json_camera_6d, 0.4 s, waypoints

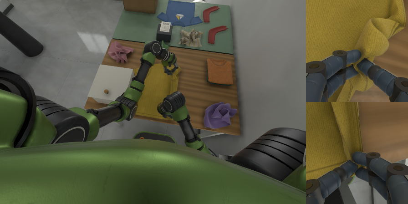R 112 83 748, 37 39 85, 91 1 -41, 0, tips 0 -8 144, 12 2 146, -12 4 146. L 124 -206 823, 26 40 88, 96 -21 -19, 0, tips 0 8 145, 12 -3 146, -12 -4 147. Base. Camera 771, 0 -36 -93
{"right": {"position": [0.112, 0.083, 0.748], "rotation": [0.168, -0.923, 0.347, 0.914, 0.014, -0.405], "gripper": 0.000, "thumb": [0.000, -0.008, 0.144], "index": [0.012, 0.002, 0.146], "middle": [-0.012, 0.004, 0.146]}, "left": {"position": [0.124, -0.206, 0.823], "rotation": [-0.106, -0.892, 0.438, 0.961, -0.206, -0.186], "gripper": 0.000, "thumb": [0.000, 0.008, 0.145], "index": [0.012, -0.003, 0.146], "middle": [-0.012, -0.004, 0.147]}, "base": [0.000, 0.000, 0.000]}

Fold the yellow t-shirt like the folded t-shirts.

{"right": {"position": [0.105, 0.086, 0.758], "rotation": [0.168, -0.924, 0.342, 0.897, 0.000, -0.441], "gripper": 0.000, "thumb": [0.000, 0.022, 0.125], "index": [0.012, -0.022, 0.131], "middle": [-0.012, -0.019, 0.132]}, "left": {"position": [0.104, -0.198, 0.856], "rotation": [-0.198, -0.871, 0.449, 0.934, -0.306, -0.183], "gripper": 0.000, "thumb": [0.000, -0.022, 0.125], "index": [0.012, 0.019, 0.132], "middle": [-0.012, 0.021, 0.132]}, "base": [0.000, 0.000, 0.000]}
